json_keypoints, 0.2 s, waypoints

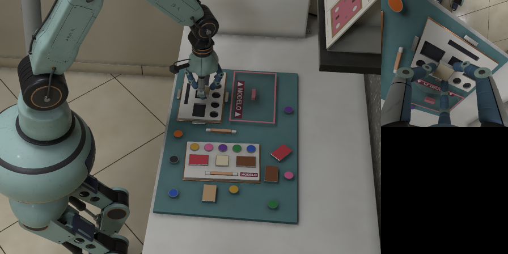R 402 113 73, 0 -1 -100, 16 99 -1, 39, tips 0 -27 146, 24 14 146, -24 14 146. Base. Camera 344 -1211 1408, 1 66 -75, 100 -4 -3
{"arm": {"points": [401.8, 113.8, 193.2, 397.7, 83.7, 73.5, 406.9, 141.9, 73.0], "thumb": [0.0, -26.8, 146.2], "index": [24.4, 13.7, 146.2], "middle": [-23.8, 13.8, 146.4]}, "base": [0.0, 0.0, 0.000]}

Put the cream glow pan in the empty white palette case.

{"arm": {"points": [397.6, 139.7, 178.2, 394.6, 117.7, 58.3, 401.3, 161.4, 58.2], "thumb": [0.0, -24.3, 144.6], "index": [18.7, 10.9, 144.6], "middle": [-18.2, 12.3, 144.5]}}
